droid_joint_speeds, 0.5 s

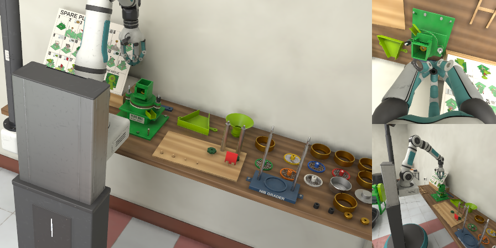R joints -11 12 108 -8 62 -32, 535 64 270, 0 -13 -99, 68 73 -9, 12, tips 0 -12 147, 11 -3 146, 8 11 147, -9 13 147, -15 -5 146. Torso joints 703. Base. Camera -1106 -655 1119, 82 22 -53, 34 -93 13

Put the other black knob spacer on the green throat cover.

[-0.05, 0.16, 0.06, -0.04, -0.20, -0.05, 1.00, 0.000, -0.007, 0.005, 0.010, -0.004, 0.006, 0.006, 0.006, 0.006, -0.006, 0.006, 0.006, -0.010, -0.002, 0.006, 0.000, 0.000, 0.000, 0.000]
